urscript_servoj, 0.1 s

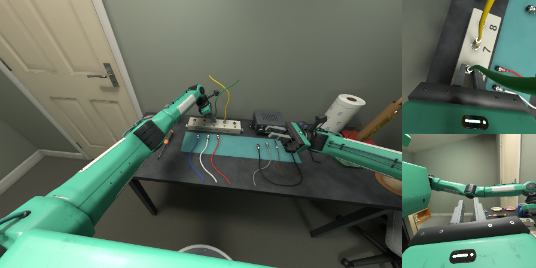R joints 82 61 -103 98 19 70 57, 528 -193 254, -17 95 28, 99 15 7, 22. L joints 72 0 -49 29 73 -77 -65, 823 13 61, 6 -50 -86, -99 -13 0, 17. Torso joints 562. Camera 137 8 597, 71 9 -70, 12 -99 0
servoj([1.4265, 1.0699, -1.8048, 1.7188, 0.3305, 1.2189, 0.9989]) # right
rq_move(203) # right
servoj([1.2501, 0.0077, -0.8485, 0.5037, 1.2728, -1.3477, -1.1281]) # left
rq_move(215) # left
set_torso([0.562])

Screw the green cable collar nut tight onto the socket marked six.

servoj([1.4268, 1.0694, -1.8047, 1.7195, 0.3303, 1.2178, 0.9992]) # right
servoj([1.2084, 0.0495, -0.8579, 0.6317, 1.2287, -1.3066, -0.9402]) # left
rq_move(192) # left
